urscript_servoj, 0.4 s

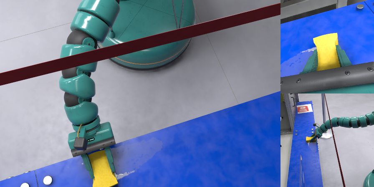R joints 81 2 -34 12 155 16 -64, 748 -373 23, 78 -1 -62, -1 -100 0, 45. Torso joints 552. Camera 841 -304 830, -31 11 -94, 31 95 1
servoj([1.4155, 0.0304, -0.6008, 0.2125, 2.7014, 0.2742, -1.1146])
rq_move(151)
set_torso([0.552])

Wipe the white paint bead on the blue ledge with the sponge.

servoj([1.2066, 0.0269, -0.5766, 0.2607, 2.7309, 0.2809, -1.0624])
rq_move(157)
